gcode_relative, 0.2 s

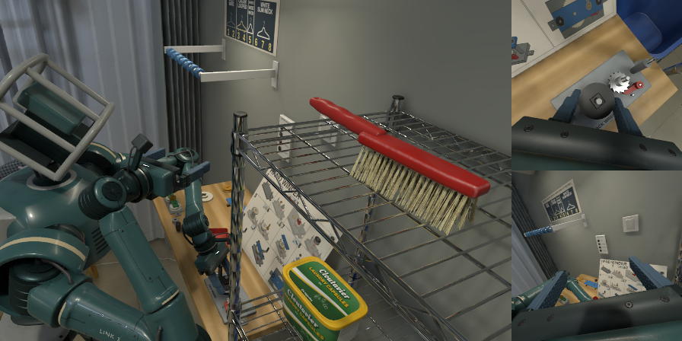R 325 -84 500, 63 77 -7, 77 -63 0, 110. L 436 0 38, 40 -27 -88, -56 -83 0, 57. Base. Camera 332 -787 850, 19 86 -47, 98 -19 5

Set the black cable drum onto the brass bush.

T2 G91 G1 X-1.0 Y-0.2 Z-0.7 A0.2 B0.3 C-0.1 S66.8
